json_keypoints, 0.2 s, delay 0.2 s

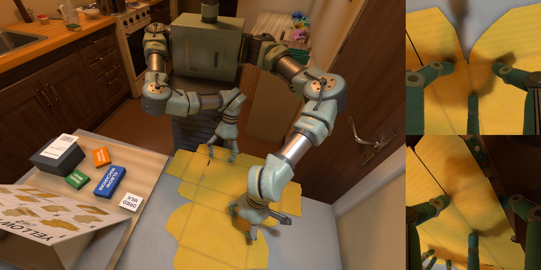R 333 142 12, 34 -4 -94, -37 91 -18, 77, tips 0 -46 147, 41 24 146, -40 23 147. L 590 261 18, 0 0 -100, 97 24 0, 62, tips 0 39 146, 34 -20 147, -33 -20 147. Base. Camera 850 160 649, -68 -14 -72, -22 97 3
{"right": {"points": [292.4, 147.0, 124.4, 351.5, 98.0, 20.3, 315.2, 186.2, 3.2], "thumb": [0.0, -46.3, 146.7], "index": [40.9, 23.7, 146.5], "middle": [-39.7, 22.9, 146.5]}, "left": {"points": [590.6, 260.7, 137.7, 630.0, 270.3, 17.5, 550.0, 250.8, 17.9], "thumb": [0.0, 39.2, 146.4], "index": [34.5, -19.6, 146.7], "middle": [-33.3, -19.7, 146.6]}, "base": [0.0, 0.0, 0.000]}

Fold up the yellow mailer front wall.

{"right": {"points": [310.6, 145.3, 180.6, 368.5, 98.2, 75.8, 333.6, 182.8, 59.7], "thumb": [0.0, -43.3, 146.2], "index": [38.0, 21.8, 146.0], "middle": [-36.6, 20.9, 146.0]}, "left": {"points": [589.3, 261.1, 126.8, 629.5, 270.6, 6.9, 549.9, 251.1, 6.7], "thumb": [0.0, 38.8, 146.6], "index": [30.7, -18.7, 147.7], "middle": [-37.3, -17.7, 147.6]}, "base": [-0.2, 0.0, 0.000]}
